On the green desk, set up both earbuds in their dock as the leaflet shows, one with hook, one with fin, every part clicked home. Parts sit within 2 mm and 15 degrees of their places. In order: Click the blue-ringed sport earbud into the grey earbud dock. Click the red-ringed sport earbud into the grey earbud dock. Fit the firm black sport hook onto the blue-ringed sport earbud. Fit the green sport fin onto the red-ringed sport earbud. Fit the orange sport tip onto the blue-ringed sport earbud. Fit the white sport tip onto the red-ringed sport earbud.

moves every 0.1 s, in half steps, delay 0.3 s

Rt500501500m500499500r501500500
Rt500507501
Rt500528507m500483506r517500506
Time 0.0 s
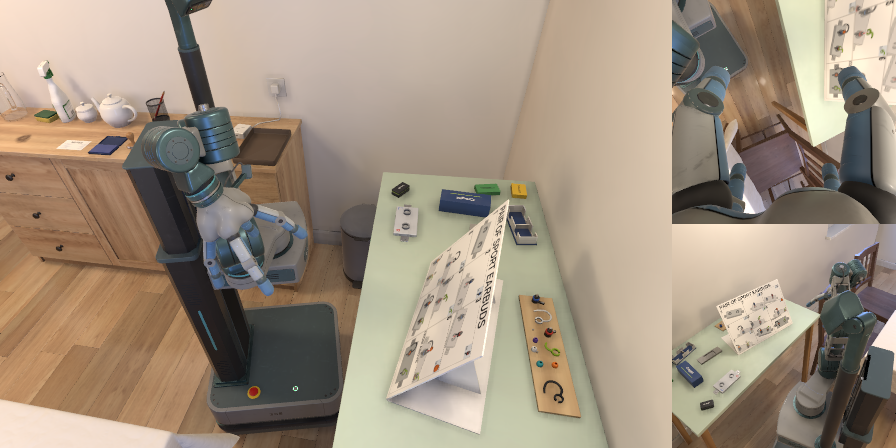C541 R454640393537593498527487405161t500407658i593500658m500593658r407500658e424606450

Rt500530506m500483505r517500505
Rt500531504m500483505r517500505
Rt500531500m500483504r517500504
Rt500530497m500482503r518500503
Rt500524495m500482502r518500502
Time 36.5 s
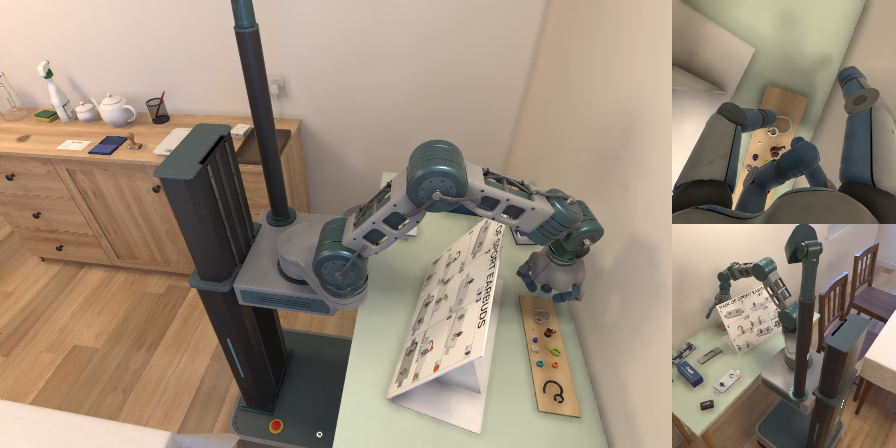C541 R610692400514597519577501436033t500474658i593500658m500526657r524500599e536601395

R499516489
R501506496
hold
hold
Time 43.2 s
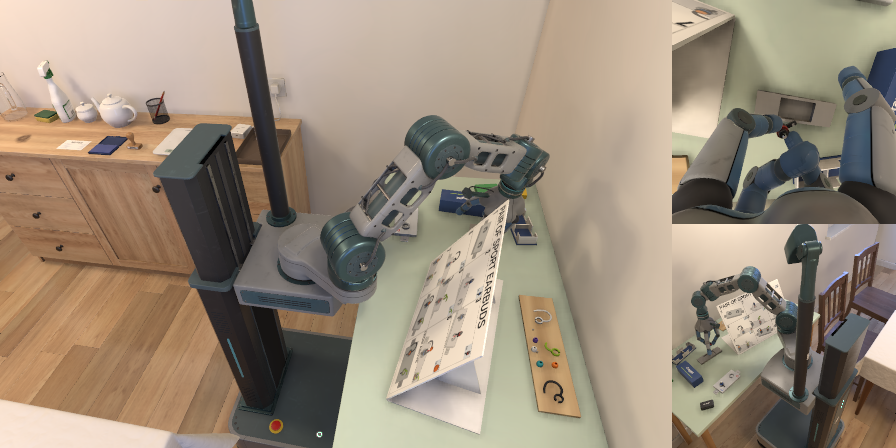C541 R592694460488598515576500565011t500484657i593500658m500514658r524500599e541602422

R444498533500462503500
R441498533501462501500
R441498533501464501500
R439498531500464503500
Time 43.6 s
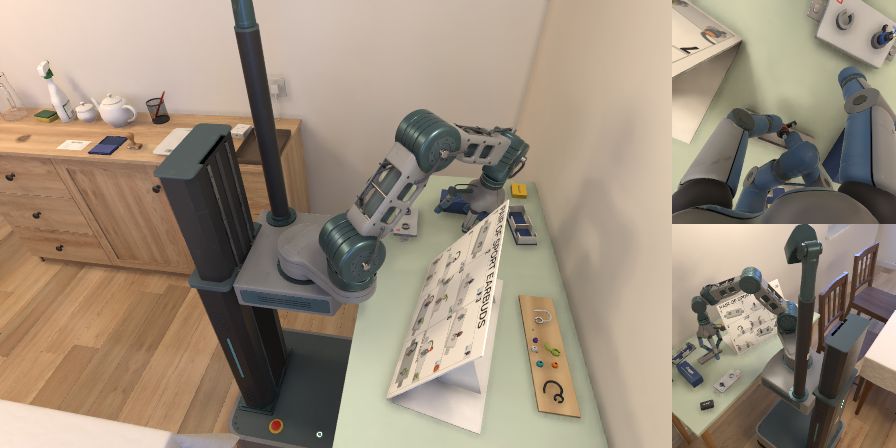C541 R582694467483598512556500583011t500484657i593500658m500514658r524500599e537600426

R438500530500462503500
R436502532500462503500
R435502530500462503500
R435504530500462503500
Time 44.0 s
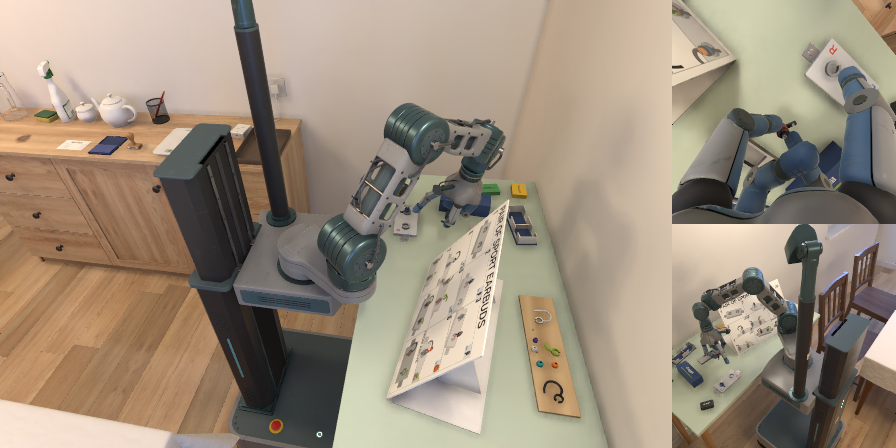C541 R569694474480598507531500595011t500484657i593500658m500514658r524500599e533598429

R438508530500464503500
R440512527500466503500
R450516525500470503500e485508519
R460520518499478501500
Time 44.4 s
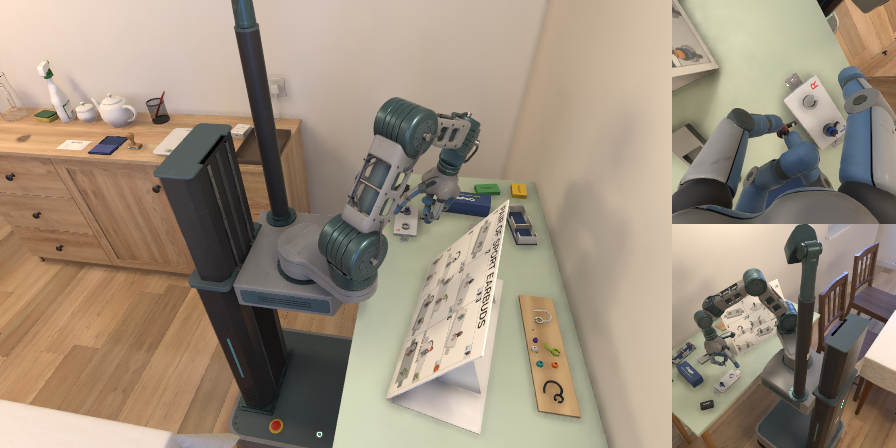C541 R555694480477597501503500600011t500484657i593500658m500514658r524500599e528597433

R475526510500486500500
R489528506
R497518503501498501500
hold
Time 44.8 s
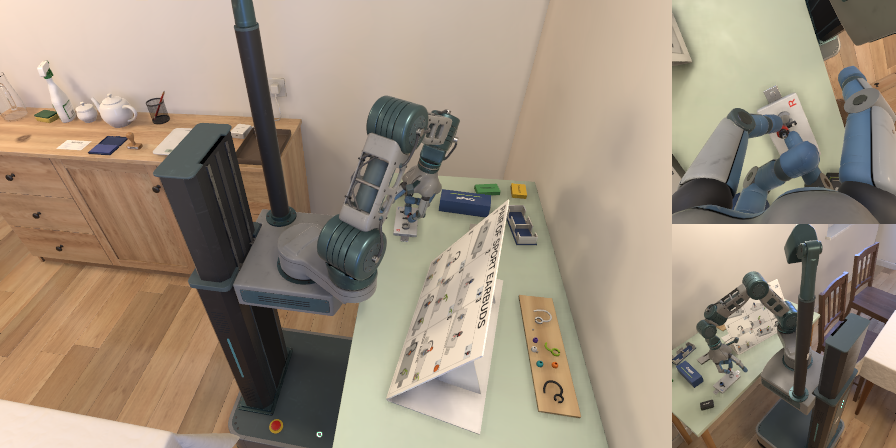C541 R545697485476597495482500598011t500484657i593500658m500514658r524500599e525598437

R501500499500500500500
R501500499
hold
R500502500
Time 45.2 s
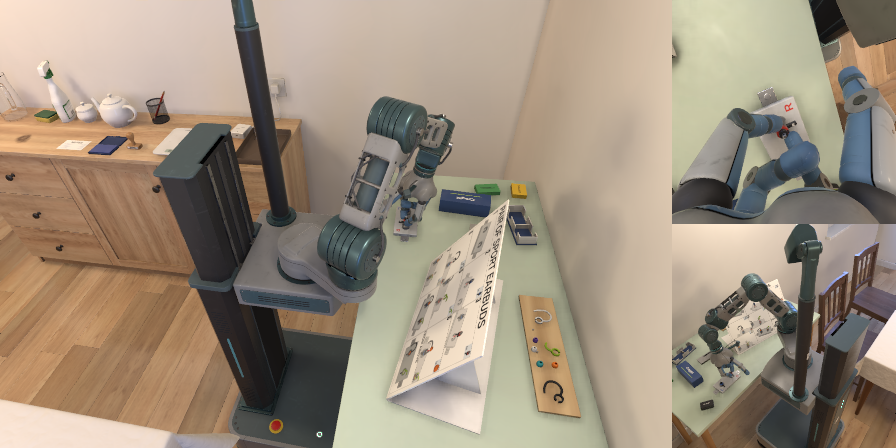C541 R543701486476597495479500598011t500484657i593500658m500514658r524500599e525599439

R500506500500498500500
R500510500
R500510500
R501508499
R500506497
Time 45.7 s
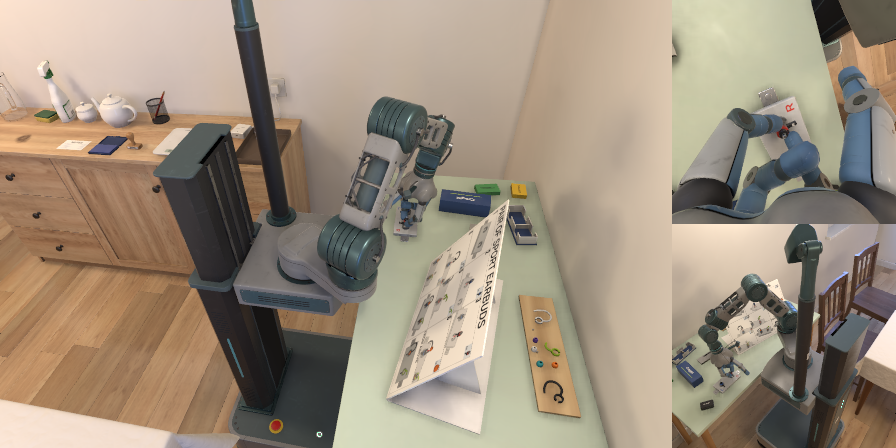C541 R543702486476597495478500598011t500484657i593500658m500514658r524500599e525599439

hold
R500502500
hold
R501504501
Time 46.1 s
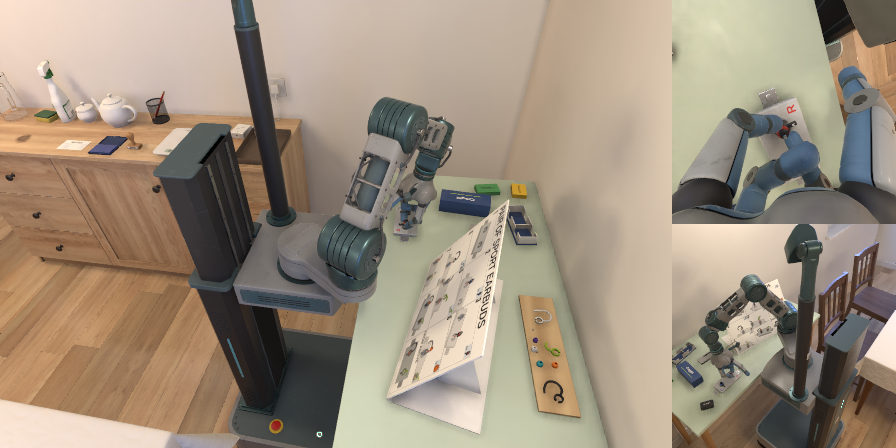C541 R543704485476597495478500598011t500484657i593500658m500515658r524500599e526599440

hold
hold
R501504499
hold
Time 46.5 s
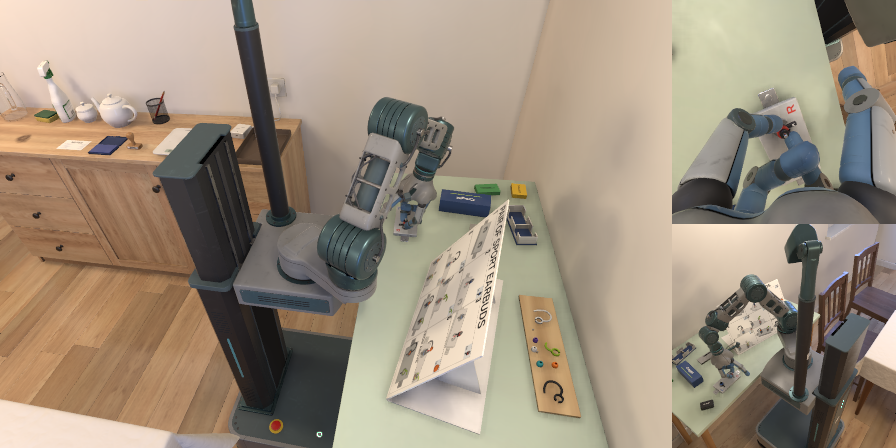C541 R543704486476597495478500598011t500484657i593500658m500515658r524500599e526600440

hold
Rt500499501m500498500
Rm500497499
hold
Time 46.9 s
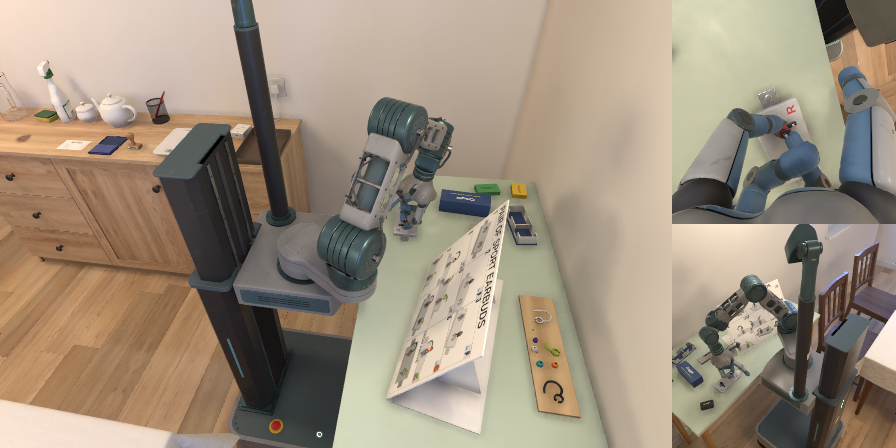C541 R543704485476597495478500598011t500485657i593500658m500515658r524500599e526600440

R500496500m500495497
R500492500t500502499m500494496
R500490500t500504498m500493496
R500490500
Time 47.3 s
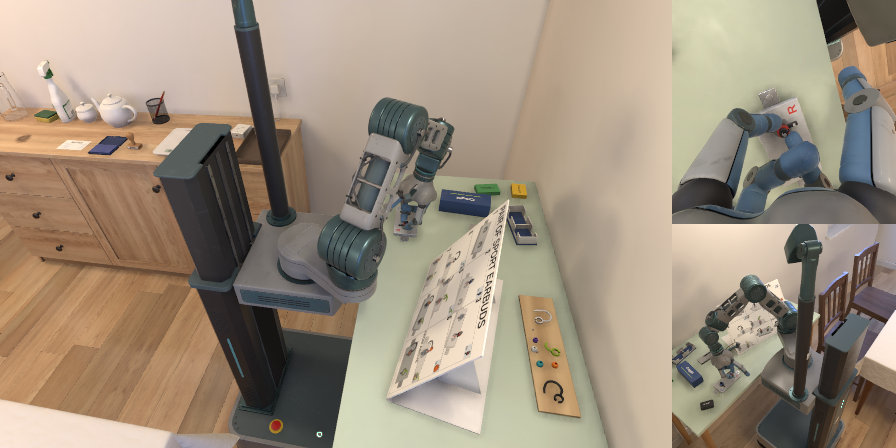C541 R543704485476597495478500598013t500483658i593500658m500515658r524500599e526600440

hold
Rt500503499m500500501
Rt500504498
Rm500500502
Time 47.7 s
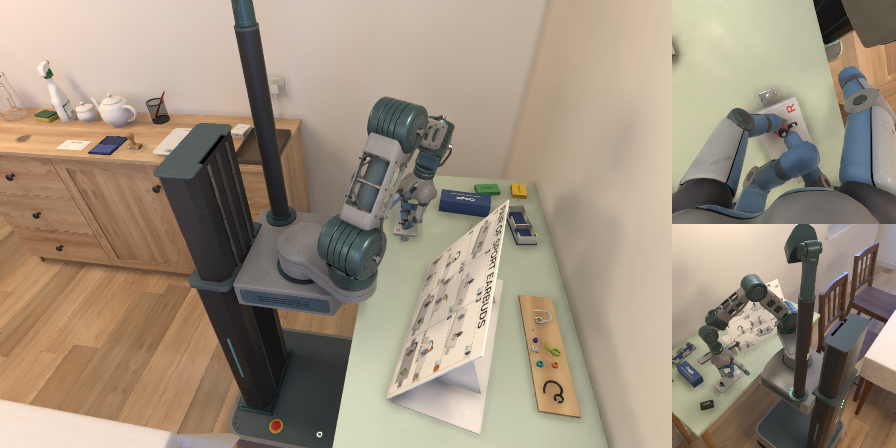C541 R543702485476597495478500598012t500483658i593500658m500513657r524500599e526599440

Rt500505497m500498500
R500500500496498502500m500495498
R500500503490498502500t500503498m500493496
R500500503486498504500
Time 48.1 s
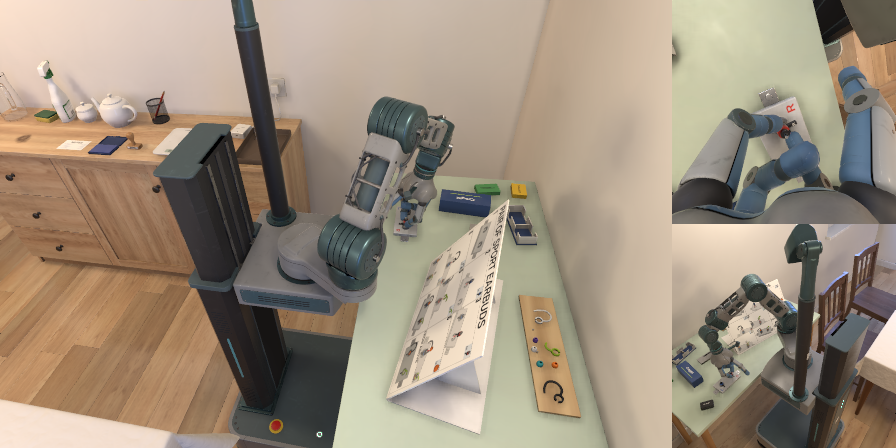C541 R543702485476597495478500598013t500485657i593500658m500517660r524500599e526599439

R500500503485498505500
R500500503489498503500
R500500503496498502500
hold
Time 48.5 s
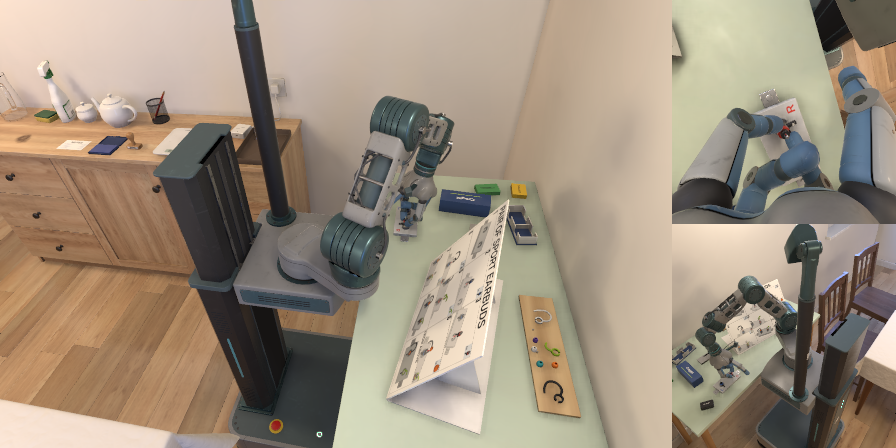C541 R543702486474596488477506597012t500485656i593500658m500516659r524500599e527600443

hold
hold
R501500499509504502500
R501502496517506505500
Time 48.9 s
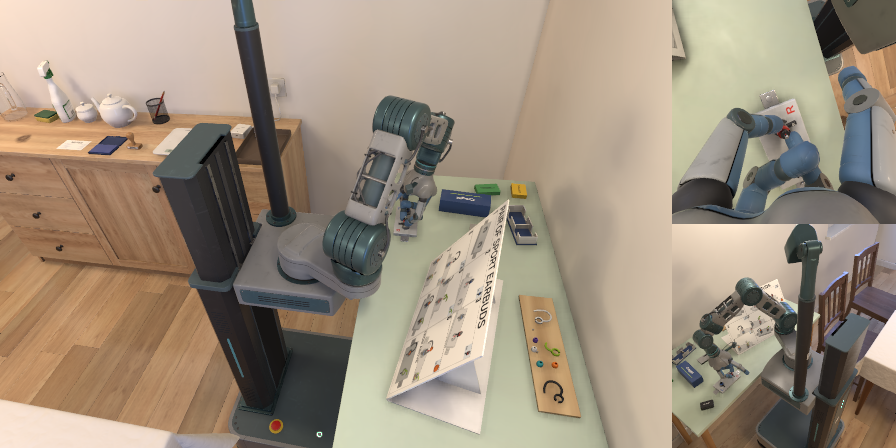C541 R543702486473595484476509597012t500485656i593500658m500516659r524500599e529601445

R501500493514506505500
hold
R500500503501500501500
hold
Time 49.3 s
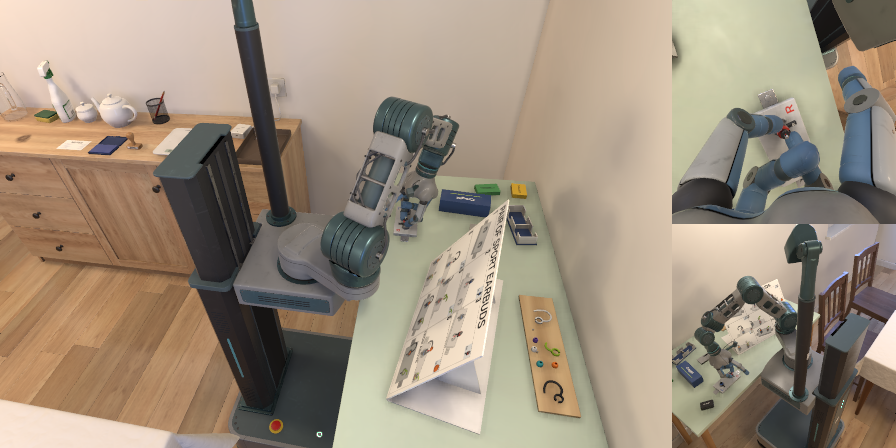C541 R543703485471595492478502598012t500485656i593500658m500516659r524500599e529601443

hold
hold
R500502500
R500504500
R500504500
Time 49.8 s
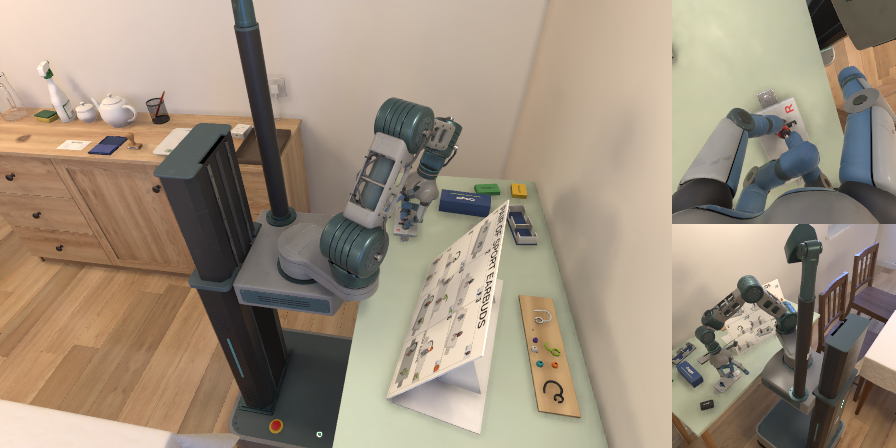C541 R543703486470595493479500598012t500485656i593500658m500516659r524500599e529601441

R499504499
R500504497
R499502499
R499502501
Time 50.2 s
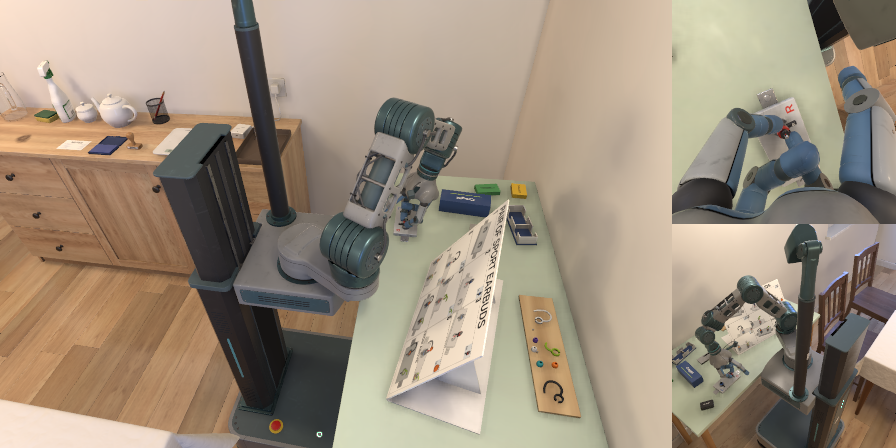C541 R543703486470595493479500598012t500485656i593500658m500516659r524500599e529601442

R500502503t500499502m500497499
R503502500t500498503m500496498
R501502499t500498503m500494496
Rt500500501m500494496
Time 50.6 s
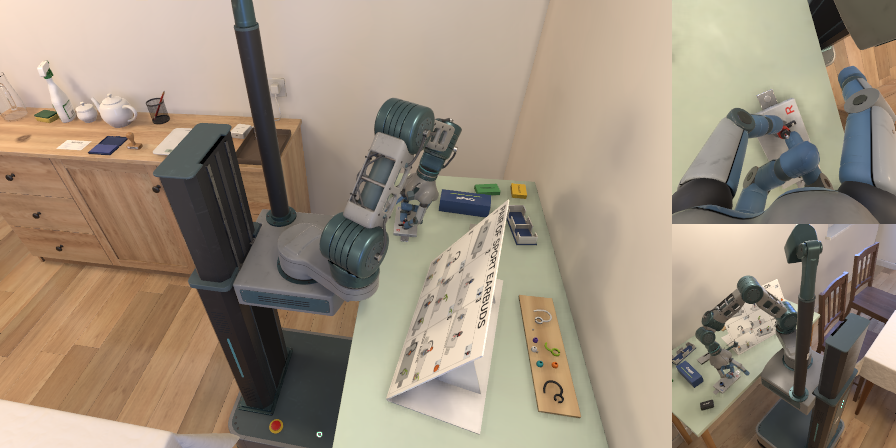C541 R543704486470595493479500598012t500485656i593500658m500516659r524500599e529601442

Rt500503498m500494496
Rt500505495
hold
R500500500
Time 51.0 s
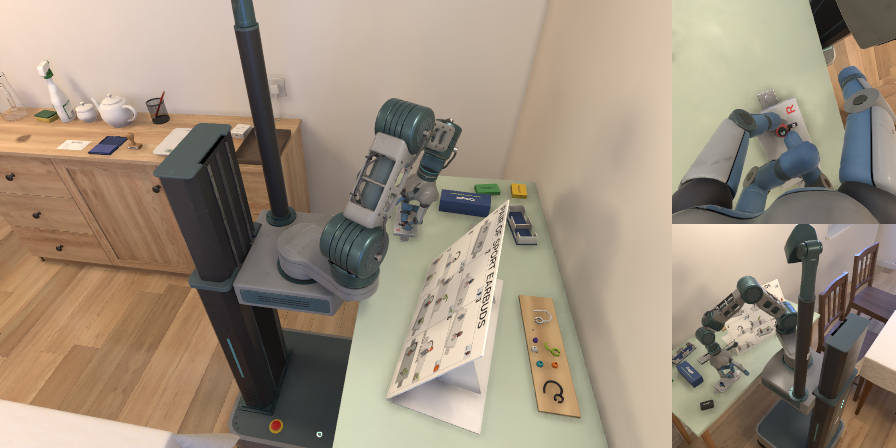C541 R543704486470595493479500598013t500482660i593500658m500513657r524500599e530601442

Rt500503500m500500502
Rt500487500m500507500
Rt500491498
Rt500491498m500507500
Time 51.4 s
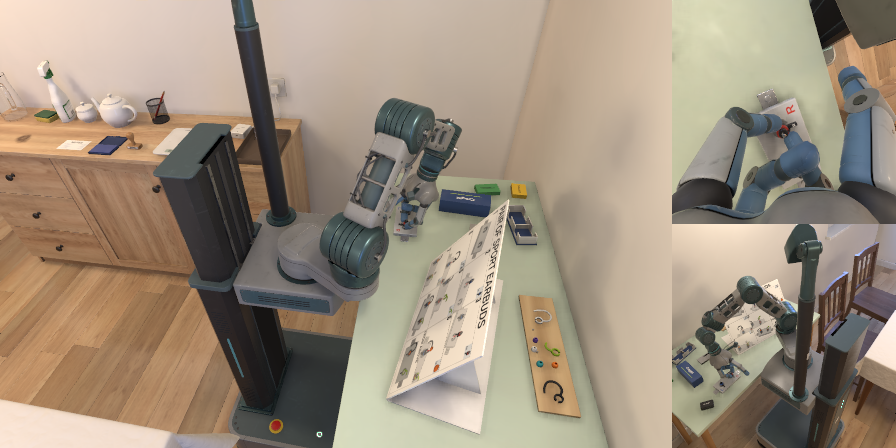C541 R543704486470595493479500598012t500483657i593500658m500514657r524500599e530601442

Rt500496500m500507499
Rt500499502m500507500
hold
Rt500502501m500502501
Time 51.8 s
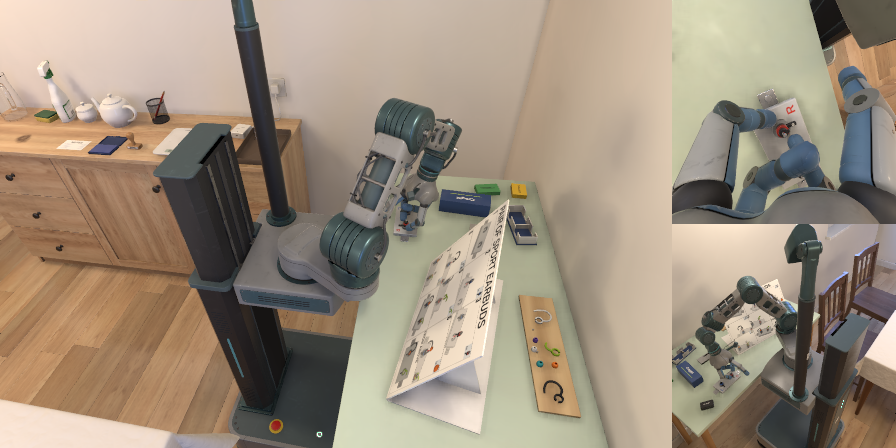C541 R543704486470595493479500598029t500473655i593500658m500521657r524500599e530601442

hold
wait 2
R501494499
R503490497
R501492499
